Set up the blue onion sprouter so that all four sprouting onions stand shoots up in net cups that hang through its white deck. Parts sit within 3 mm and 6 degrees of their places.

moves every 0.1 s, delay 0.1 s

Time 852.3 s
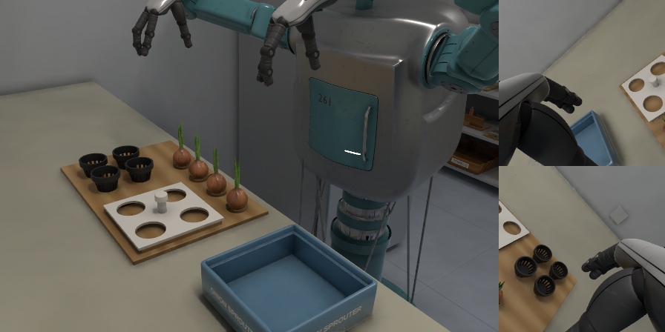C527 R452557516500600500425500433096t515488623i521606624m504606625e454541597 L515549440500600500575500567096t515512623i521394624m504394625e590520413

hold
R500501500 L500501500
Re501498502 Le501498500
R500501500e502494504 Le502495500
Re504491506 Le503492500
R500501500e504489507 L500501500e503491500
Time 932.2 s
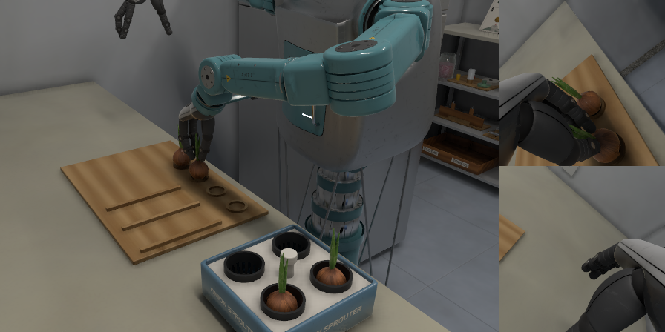C527 R432557557500600500409500458096t515488623i521606624m504606625e463530638 L471606481500600500569500427005t515466625i521445626m504448626e537544412

Lt500495499i500501499
Lt500493499i500502499m500501499
hold
L500499500t501496499m500503499
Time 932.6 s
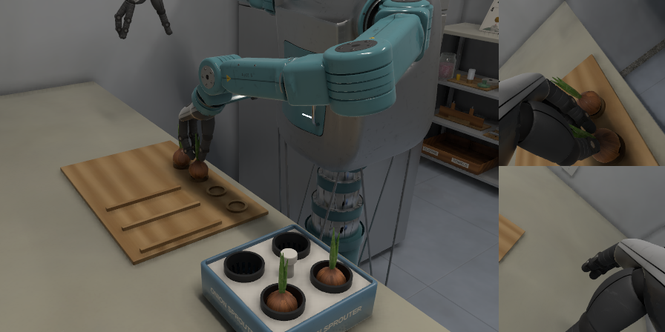C527 R432557557500600500409500458096t515488623i521606624m504606625e463530638 L471606480500600500569500427004t515465625i521445626m504447626e537544412

L502492497
L504484493
L509480483
L515480473
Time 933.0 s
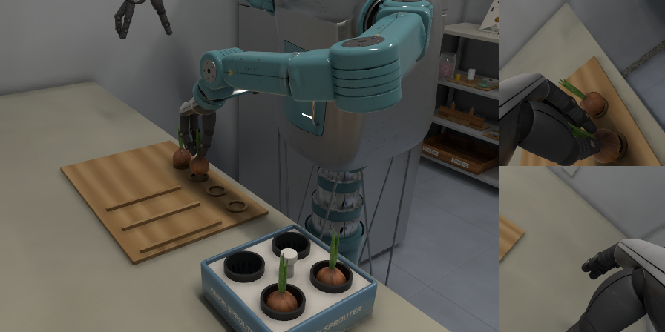C527 R432557557500600500409500458096t515488623i521606624m504606625e463530638 L473600477500600500569500427004t515465624i521445626m504448625e541542410

L521483463
L525486457
L526489454
L526492454e548496493
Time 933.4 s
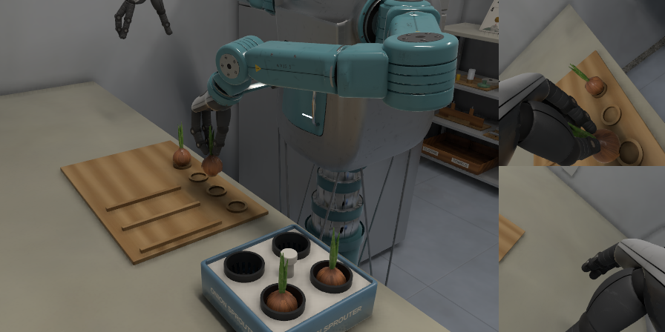C527 R432557557500600500409500458096t515488623i521606624m504606625e463530638 L484593457499600500569500427004t515465624i521445626m504448625e560540405

L526494454e544496497
L526495453
L527495452
L527495452
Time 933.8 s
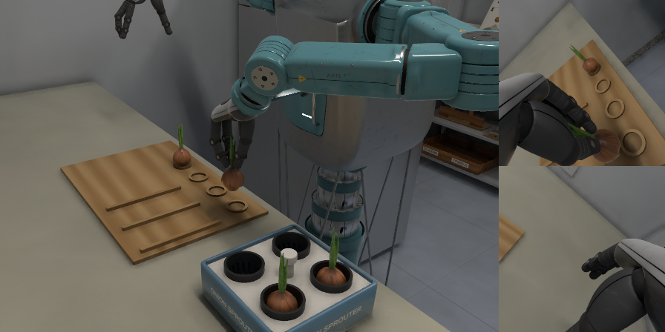C527 R432557557500600500409500458096t515488623i521606624m504606625e463530638 L494591439499600500569501427004t515465624i521445626m504448625e578539404

L527494453
L526494453
L526495453
L526496455
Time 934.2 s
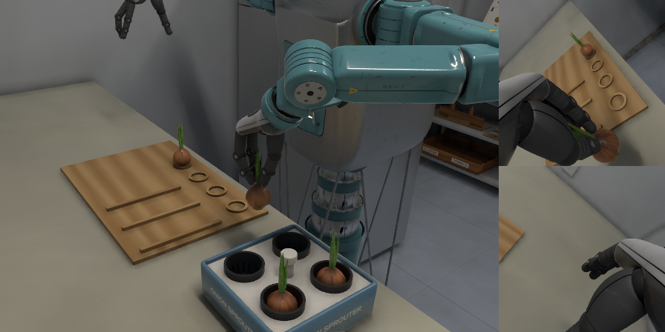C527 R432557557500600500409500458096t515488623i521606624m504606625e463530638 L506589419499600500569501427004t515465624i521445626m504448625e590539406

L523497459
L520499465
L515502473
L510504481
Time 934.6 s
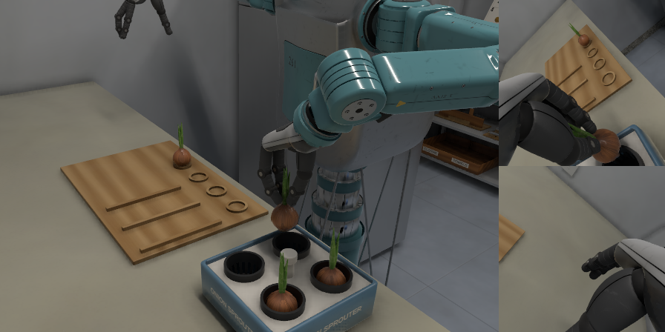C527 R432557557500600500409500458096t515488623i521606624m504606625e463530638 L514589404499600500569501427004t515465624i521445626m504448625e595539408

L505503489
hold
L500500500
hold
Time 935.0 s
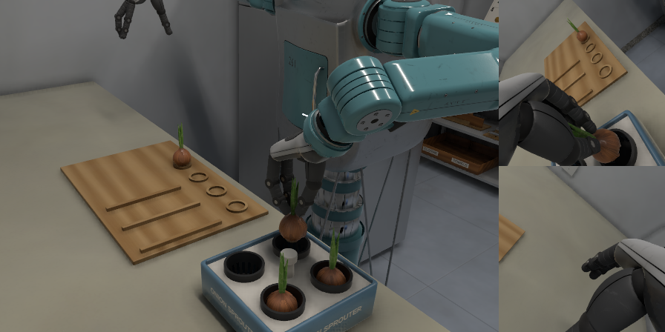C527 R432557557500600500409500458096t515488623i521606624m504606625e463530638 L516589401500600500569500427004t515465624i521445626m504448625e595539408

L500501500
L499507501
L499515501t500495499m500501500
L499519501
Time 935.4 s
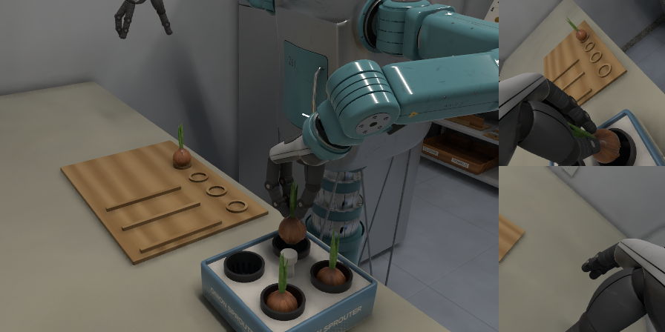C527 R432557557500600500409500458096t515488623i521606624m504606625e463530638 L515592401500600500569500427004t515465624i521445626m504448626e595539408

L499520500
L500516500
L500511500
L500506500
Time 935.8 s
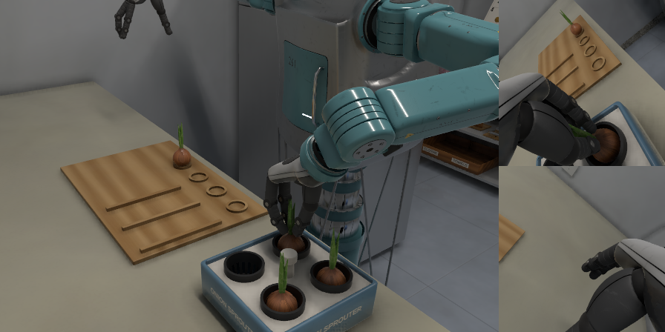C527 R432557557500600500409500458096t515488623i521606624m504606625e463530638 L515599401500600500569500427004t515465625i521445626m504448626e594540408

hold
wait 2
L500500500t500498499i500502499
Lt500499500i500501500m500501500
Lt500501500i500499500m500499500
